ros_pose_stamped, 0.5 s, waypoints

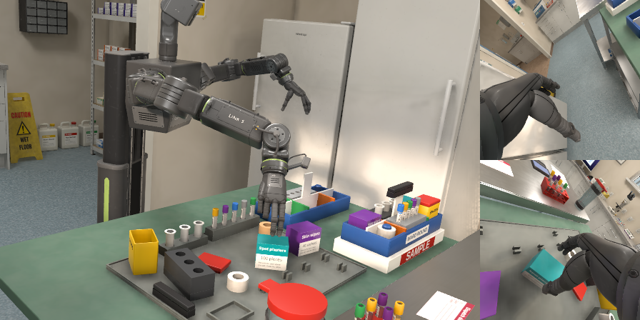R 608 -554 108, 0 1 -100, 27 -96 -1, 69, tips 13 -1 104, 20 81 106, 5 81 105, -8 33 55, -18 33 50. L 456 358 230, 0 0 -100, -100 0 0, 81, tips 13 10 103, 18 -89 104, 3 -90 105, -11 -90 102, -24 -88 86. Base. Camera 815 -1620 552, -27 93 -27, 95 30 9
right_pose: {position: {x: 0.6075, y: -0.5542, z: 0.1078}, orientation: {x: -0.991, y: -0.135, z: -0.002, w: 0.004}}
right_gripper: {position: 0.0690}
right_thumb: {thumb_x: 0.0127, thumb_y: -0.0011, thumb_z: 0.1044}
right_index: {index_x: 0.0204, index_y: 0.0805, index_z: 0.1056}
right_middle: {middle_x: 0.0053, middle_y: 0.0806, middle_z: 0.1052}
right_ring: {ring_x: -0.0080, ring_y: 0.0334, ring_z: 0.0550}
right_little: {little_x: -0.0182, little_y: 0.0325, little_z: 0.0500}
left_pose: {position: {x: 0.4563, y: 0.3580, z: 0.2297}, orientation: {x: 0.707, y: -0.707, z: 0.000, w: 0.001}}
left_gripper: {position: 0.0806}
left_thumb: {thumb_x: 0.0126, thumb_y: 0.0104, thumb_z: 0.1033}
left_index: {index_x: 0.0177, index_y: -0.0891, index_z: 0.1042}
left_middle: {middle_x: 0.0034, middle_y: -0.0896, middle_z: 0.1052}
left_ring: {ring_x: -0.0105, ring_y: -0.0901, ring_z: 0.1021}
left_little: {little_x: -0.0237, little_y: -0.0879, little_z: 0.0857}
base: {forward: 0.0000, left: 0.0000, turn_left: 0.000}

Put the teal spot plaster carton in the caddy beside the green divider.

right_pose: {position: {x: 0.6082, y: -0.5610, z: 0.0834}, orientation: {x: -0.992, y: -0.124, z: -0.001, w: 0.000}}
right_thumb: {thumb_x: 0.0128, thumb_y: -0.0017, thumb_z: 0.1044}
right_index: {index_x: 0.0203, index_y: 0.0805, index_z: 0.1056}
right_middle: {middle_x: 0.0057, middle_y: 0.0807, middle_z: 0.1053}
right_ring: {ring_x: -0.0080, ring_y: 0.0336, ring_z: 0.0544}
right_little: {little_x: -0.0179, little_y: 0.0326, little_z: 0.0495}
left_pose: {position: {x: 0.4562, y: 0.3584, z: 0.2295}, orientation: {x: 0.707, y: -0.707, z: 0.000, w: 0.002}}
